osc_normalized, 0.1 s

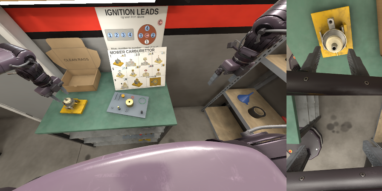R 390 -474 267, 0 0 -100, 0 -100 0, 110. L 547 419 140, 0 0 -100, 88 -48 0, 52. Base. Camera 126 -14 632, 56 -11 -82, -18 -98 0

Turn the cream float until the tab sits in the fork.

[0.000, 0.000, 0.000, 0.000, 0.000, 0.000, -1.00, 0.000, -0.001, -0.051, 0.000, 0.000, 0.000, 0.06, 0.000, 0.000, 0.000]
